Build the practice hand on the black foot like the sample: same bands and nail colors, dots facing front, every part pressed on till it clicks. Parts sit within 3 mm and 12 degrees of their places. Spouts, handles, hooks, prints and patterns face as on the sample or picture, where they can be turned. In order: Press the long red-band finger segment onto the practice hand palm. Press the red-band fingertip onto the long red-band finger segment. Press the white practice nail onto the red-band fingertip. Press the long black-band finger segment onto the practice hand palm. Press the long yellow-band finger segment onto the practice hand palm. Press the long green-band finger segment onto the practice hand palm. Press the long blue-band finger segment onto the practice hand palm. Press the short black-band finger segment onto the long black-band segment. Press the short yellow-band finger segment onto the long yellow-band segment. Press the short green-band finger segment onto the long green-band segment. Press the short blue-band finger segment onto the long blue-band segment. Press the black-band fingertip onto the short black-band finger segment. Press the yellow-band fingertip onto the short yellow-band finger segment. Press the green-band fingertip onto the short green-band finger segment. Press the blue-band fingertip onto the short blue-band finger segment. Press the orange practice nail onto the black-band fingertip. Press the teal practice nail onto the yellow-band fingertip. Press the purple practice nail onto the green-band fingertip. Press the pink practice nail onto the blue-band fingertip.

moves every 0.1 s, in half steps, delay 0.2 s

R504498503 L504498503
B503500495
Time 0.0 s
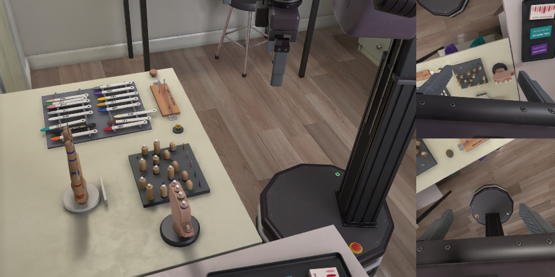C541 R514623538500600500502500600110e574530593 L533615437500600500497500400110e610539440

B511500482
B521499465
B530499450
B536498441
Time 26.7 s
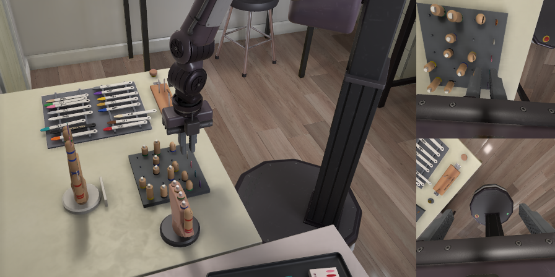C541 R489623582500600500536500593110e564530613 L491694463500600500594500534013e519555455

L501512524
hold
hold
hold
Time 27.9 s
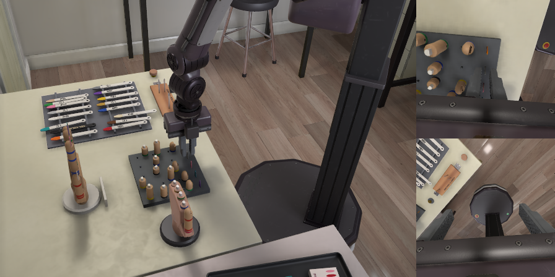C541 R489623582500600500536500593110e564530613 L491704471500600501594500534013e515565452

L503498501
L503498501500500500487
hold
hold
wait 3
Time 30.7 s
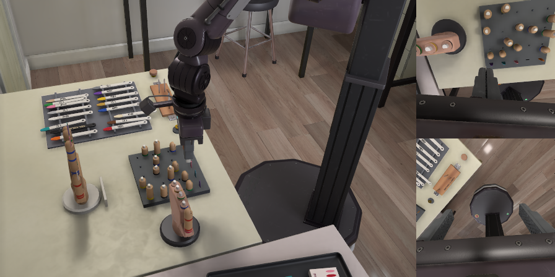C541 R489623582500600500536500593110e564530613 L493675435500600500471500596000e542547450

L507474443500426500500
L507476443500428500500
L505478444500430500500
L506480445500432500500
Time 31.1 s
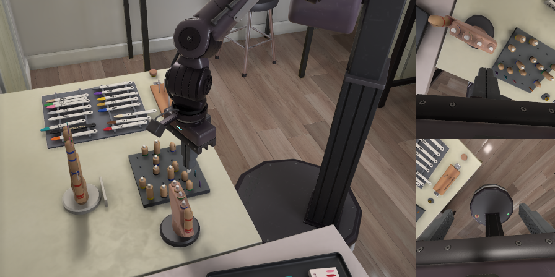C541 R489623582500600500536500593110e564530613 L494670422500600500424500564000e547548448

L508484449497434499500
L507486452497436499500
L506490454500440500500
L505494457500444500500
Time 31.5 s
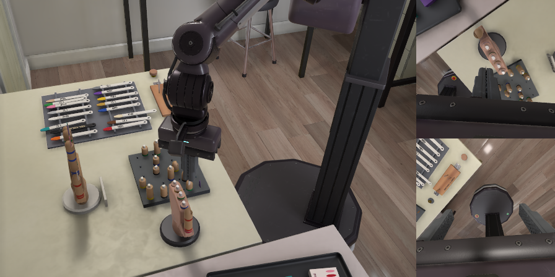C541 R489623582500600500536500593110e564530613 L495666410500600500402500518000e549552445

L505498461498450501500
L505502466498458501500
L504504473500466500500
L505504479500474500500
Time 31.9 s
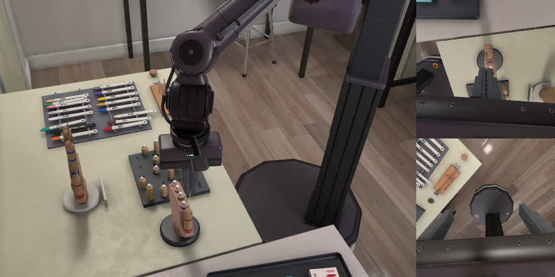C541 R489623582500600500536500593110e564530613 L495666402500600500401500483000e550555442

L504502491500486500500
L504500498
hold
hold
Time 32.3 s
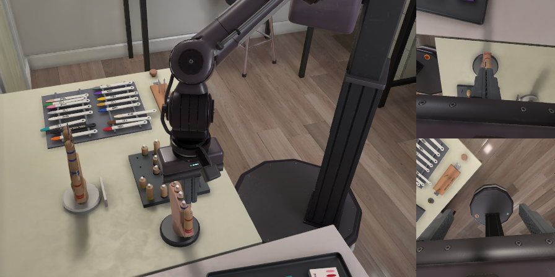C541 R489623582500600500536500593110e564530613 L496667398500600500406500467000e549558440

L503502501
L504508500
L504512500500498500500
L503512501
L500510500
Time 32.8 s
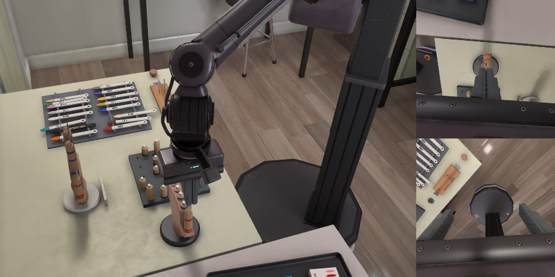C541 R489623582500600500536500593110e564530613 L496669398501600500406501467000e548559440

L498508501
L501508502
L501508502
L501506502
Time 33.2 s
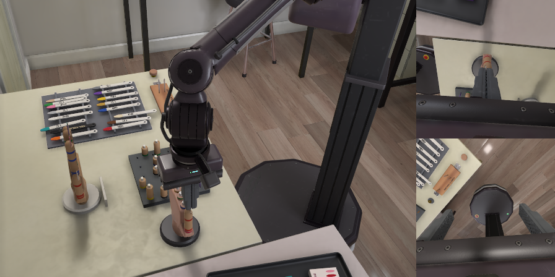C541 R489623582500600500536500593110e564530613 L495671398501600500406501467000e548561439

L503504501
L502502499
hold
L503500501
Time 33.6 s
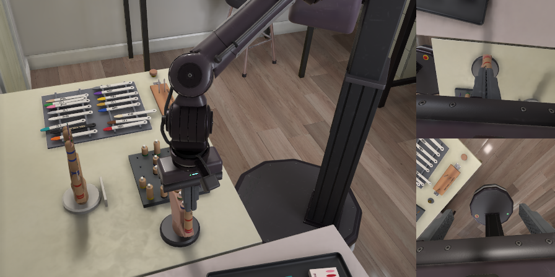C541 R489623582500600500536500593110e564530613 L495673398501600500406501467000e547562439

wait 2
L503508501
L503514501
L503520501
L503522501
hold
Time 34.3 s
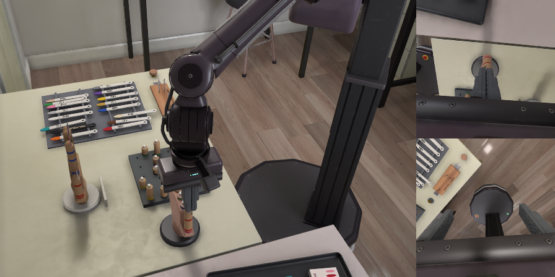C541 R490623583500600500536500593110e564530613 L495673398500600500406500466000e547562438

L502524499
hold
L503522501
L503520501
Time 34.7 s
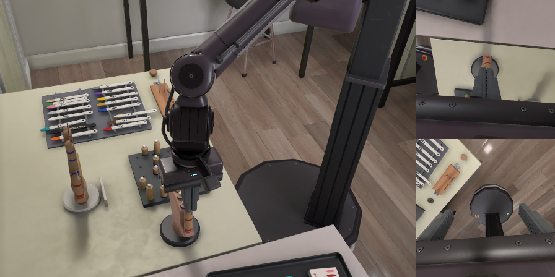C541 R490623583500600500536500593110e564530612 L496673398500600500406500466000e547563438

L503508501
L503498501
L503494501
hold
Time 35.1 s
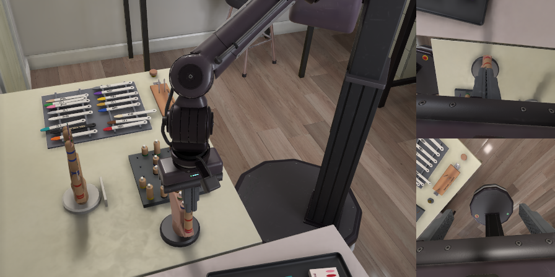C541 R489623582500600500536500593110e564530612 L496673398501600500406501467000e547562438

hold
L503494501499500503513
hold
L503494501498500501500
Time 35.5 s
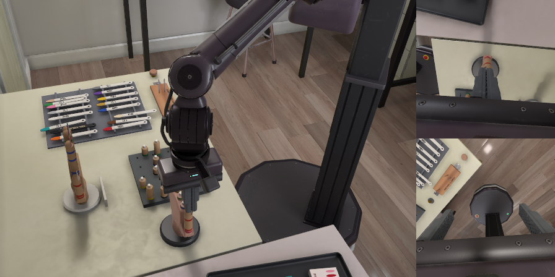C541 R489623582500600500536500593110e564530613 L496673398500600500406501467000e548562439

hold
hold
L504498503
hold
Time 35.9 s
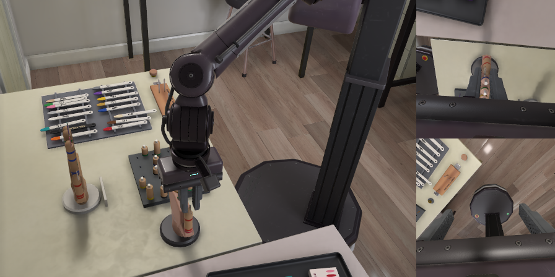C541 R489623582500600500536500593110e564530613 L495672398500600500406500467013e548561439

hold
hold
L504486503
L501472506500498500515
L494472523500484500500
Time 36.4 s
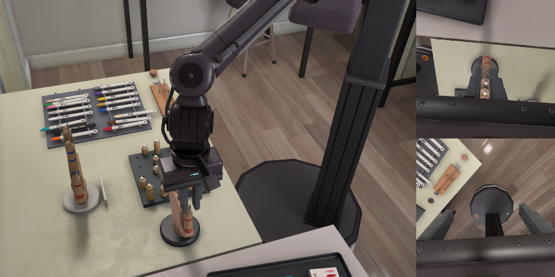C541 R489623582500600500536500593110e564530613 L495672398500600500406500467013e548561439

L484480544500470500500
L475492562500456500500
L467506575500444500500
L464518583500438500500
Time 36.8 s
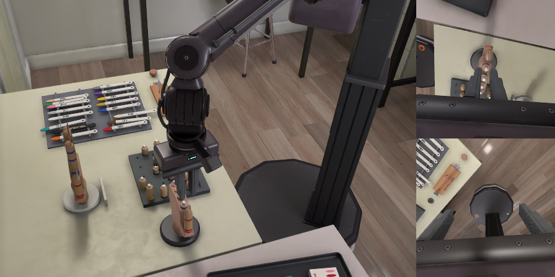C541 R489623582500600500536500593110e564530613 L492667406500600500415500447026e551559439

L463526586500436500500
L465536585500438500500
L467542580501442502500
L473550566501452502500
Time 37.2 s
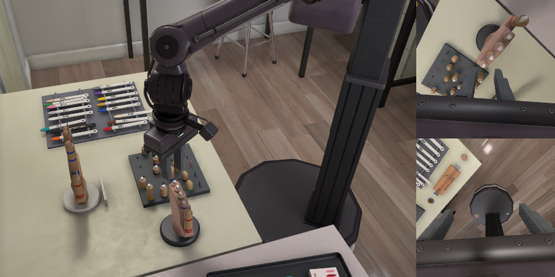C541 R489623582500600500536500593110e564530613 L483674425501600499449500414028e548567436

L479554551500462500500
L490556530500478500500
L498554510
L503546501
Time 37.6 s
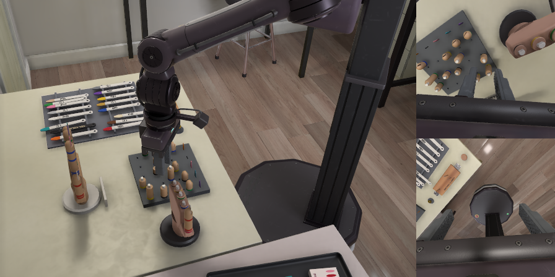C541 R489623582500600500536500593110e564530613 L478686436501600500475500403028e542577434

L504536500
L504518500
L503504501
hold
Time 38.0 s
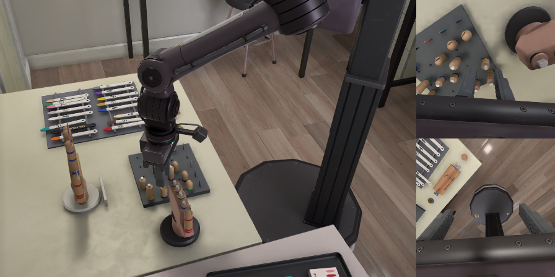C541 R489623582500600500536500593110e565530613 L478694436500600500475500403028e539580434

hold
L503510501
L503522501
L501532502
L503538501
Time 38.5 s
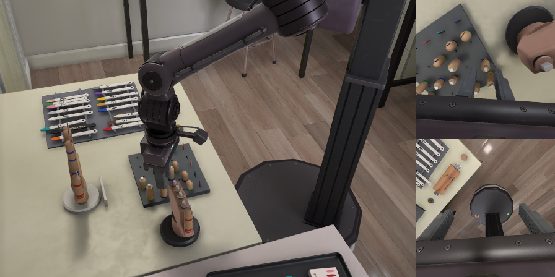C541 R489623582500600500536500593110e564530613 L478697436500600500475500403028e538581434

L503532501
L503520501
L504508503
hold
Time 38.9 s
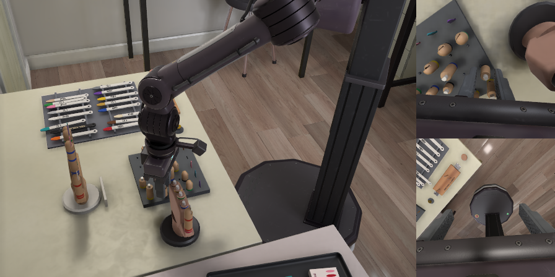C541 R489623582500600500536500593110e564530613 L478704436500600500475500403028e536585434

L503498501
L503498501500500500472
hold
hold
hold
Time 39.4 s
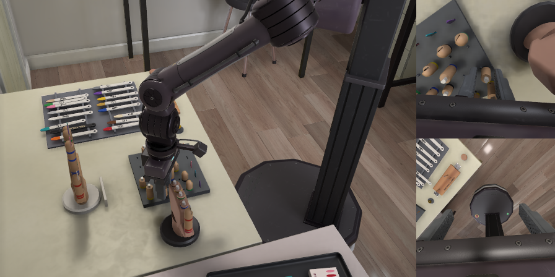C541 R489623582500600500536500593110e564530613 L479704436501600500475500403028e535585434

hold
hold
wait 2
L503480501
L502462499500502500500
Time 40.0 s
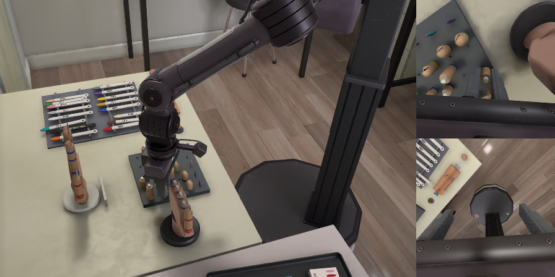C541 R489623582500600500536500593110e564530613 L478704436500600500475500403015e535585434

L504448495500514500500
L509440491500530500500
L511434486500546500500
L511430483500556500500
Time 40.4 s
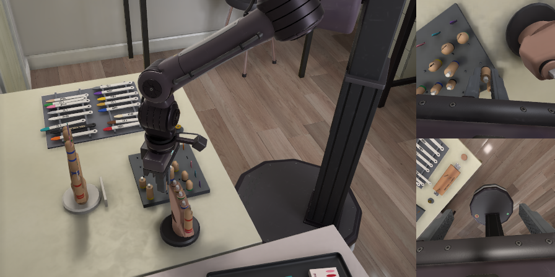C541 R489623582500600500536500593110e565530613 L479696435500600500468500405015e539579434

L514430479500564500500
L515432477500570500500
L516438478500574500500
L515446477500574500500
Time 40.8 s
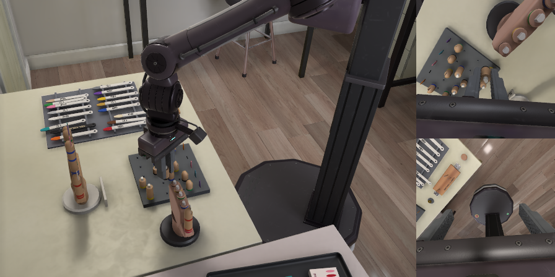C541 R489623582500600500536500593110e564530613 L481681431500600500430500429015e545568436

L515460477500574500500
L515476477500572500500
L516490478500568500500
L514498479500560500500
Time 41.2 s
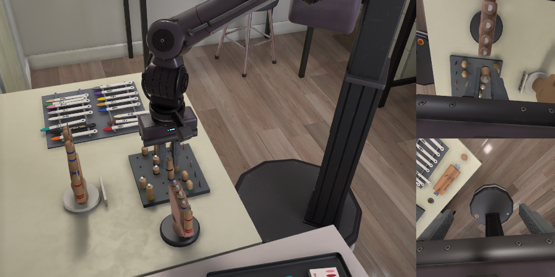C541 R489623582500600500536500593110e564530613 L484671426500600500402500478015e547560439

L511504483500550500500
L510506488500538500500
L506504495500520500500
hold
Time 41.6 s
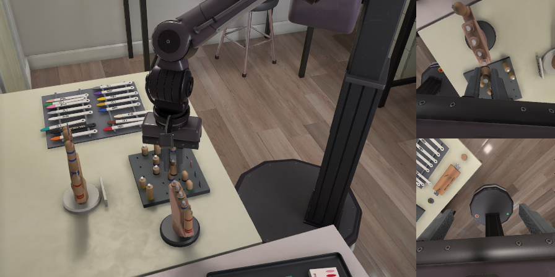C541 R489623582500600500536500593110e564530613 L486671421500600500402500520015e546557441

hold
hold
hold
L504508503500502500500
L504516503
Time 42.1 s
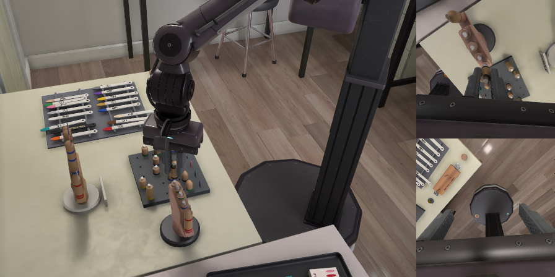C541 R489623582500600500536500593110e564530613 L486671421500600500403501526015e546557441

L503518501
L502516499
L503518501
L503518501
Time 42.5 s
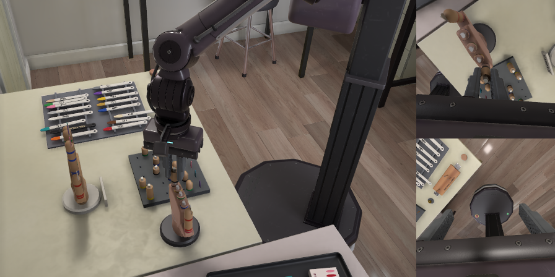C541 R489623582500600500536500593110e564530613 L486676421501600500404501527015e545559440

L503520501
L503526501
hold
L503528501502500499500
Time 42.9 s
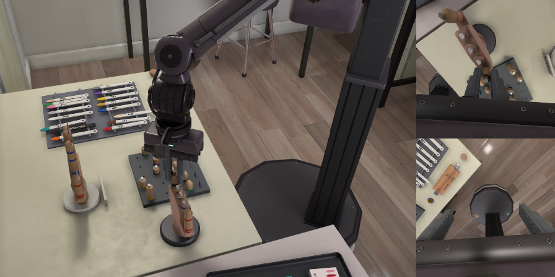C541 R490623583500600500536500593110e564530613 L486677421500600499404500526015e544561440

hold
hold
L503510501
L503496501
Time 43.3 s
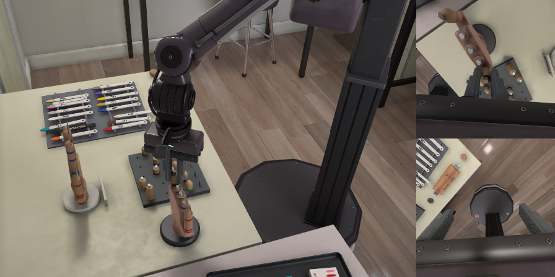C541 R490623583500600500536500593110e564530612 L486677421500600499403500526015e544561440

L503494501
hold
hold
hold
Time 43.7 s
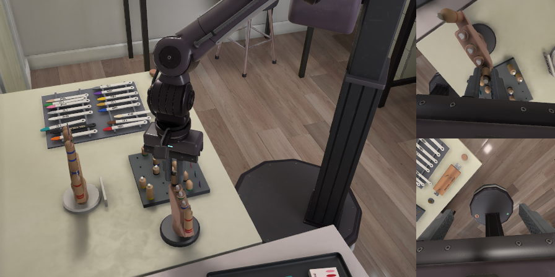C541 R489623582500600500536500593110e564530612 L486677421500600500404500526015e545560440

L503492501500500500513
hold
hold
L504494503
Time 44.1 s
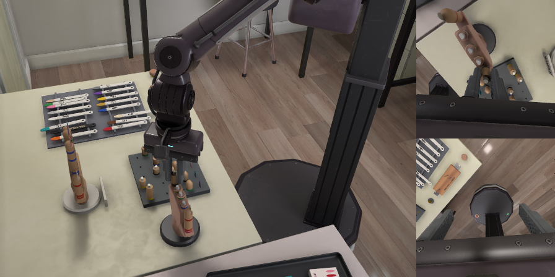C541 R489623582500600500536500593110e564530613 L486677421500600500404500526019e545560440

hold
hold
hold
hold
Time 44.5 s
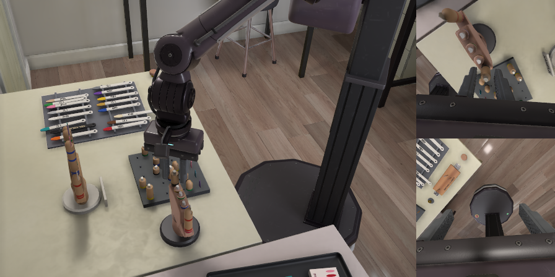C541 R489623582500600500536500593110e564530613 L486676421500600500404500526028e545560440

hold
L503476501
L501454502
L494450510500494500500
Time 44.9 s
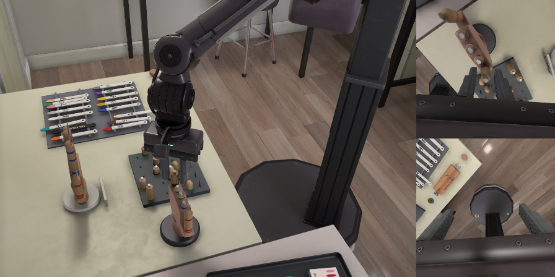C541 R489623582500600500536500593110e564530613 L486674421500600500404500526028e545559441

L485458519500484500500
L476474523500478500500
L471494526500474500500
L467518528500470500500
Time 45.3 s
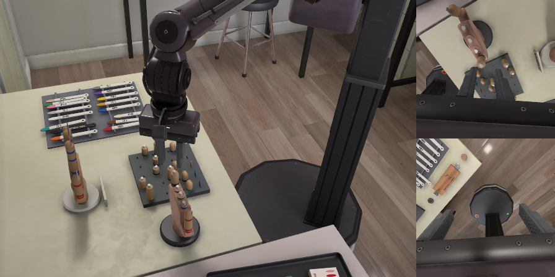C541 R489623582500600500536500593110e564530613 L483666424500600500401500516028e546556442

L466536531500470500500
L467554532500470500500
L471564531500472500500
L475570526501476502500
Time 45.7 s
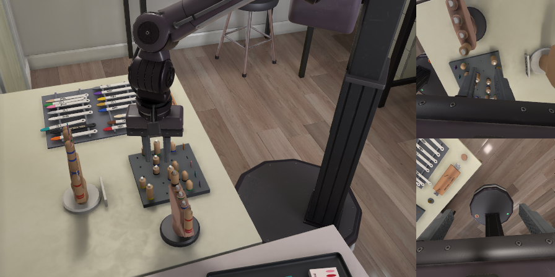C541 R489623582500600500536500593110e564530613 L475673430501600500400501493028e540565439

L480568519499482503500
L492560511
L502548504500498500500
L504526503
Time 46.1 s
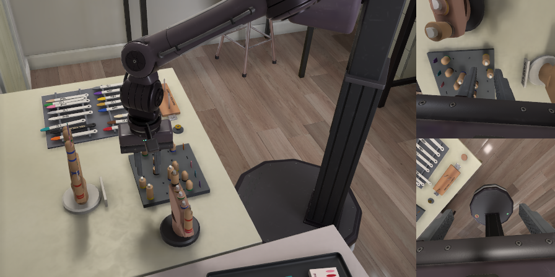C541 R489623582500600500536500593110e565530613 L470689434500600500402500480028e533577436

L503506501
hold
hold
hold
L503510501
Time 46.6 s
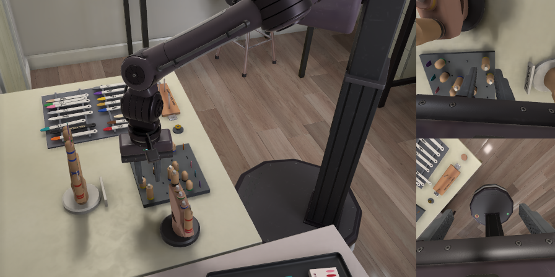C541 R489623582500600500536500593110e565530613 L470692435500600500402500480028e532580436

L503522501
L503532501
L503538501
L504532503
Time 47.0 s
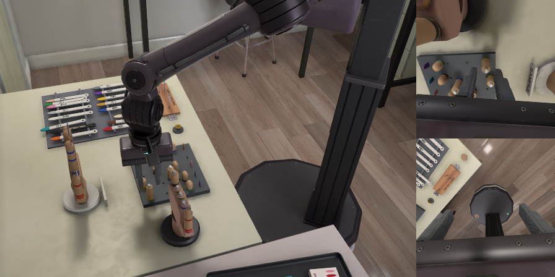C541 R489623582500600500536500593110e564530613 L470696435500600500402500480028e532581436

L503520501
L503508501
hold
hold
